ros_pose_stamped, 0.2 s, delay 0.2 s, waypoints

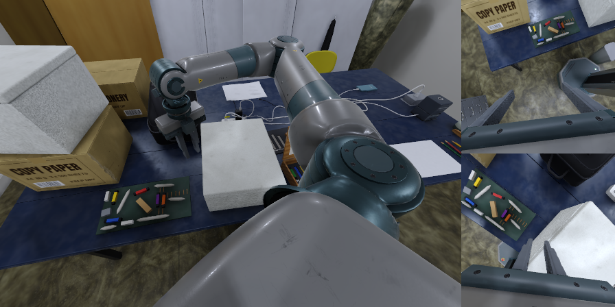R 465 -216 996, -1 -1 -100, -7 -100 1, 30. L 373 415 1113, 21 -21 -95, -71 -70 0, 128. Base. Head -45 52. Camera 108 -52 1452, 44 -44 -79, -70 -71 0
right_pose: {position: {x: 0.4653, y: -0.2157, z: 0.9962}, orientation: {x: 0.999, y: -0.036, z: -0.004, w: 0.005}}
right_gripper: {position: 0.0304}
left_pose: {position: {x: 0.3735, y: 0.4151, z: 1.1135}, orientation: {x: 0.912, y: -0.381, z: 0.140, w: 0.059}}
left_gripper: {position: 0.1280}
base: {forward: 0.0000, left: 0.0000, turn_left: 0.000}
head: {pan: -0.779, tilt: 0.901}

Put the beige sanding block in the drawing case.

right_pose: {position: {x: 0.4912, y: -0.1496, z: 0.9607}, orientation: {x: 0.999, y: -0.049, z: 0.001, w: 0.002}}
left_pose: {position: {x: 0.3731, y: 0.4152, z: 1.1129}, orientation: {x: 0.912, y: -0.381, z: 0.140, w: 0.060}}
base: {forward: -0.0003, left: 0.0001, turn_left: 0.000}
head: {pan: -0.776, tilt: 0.899}
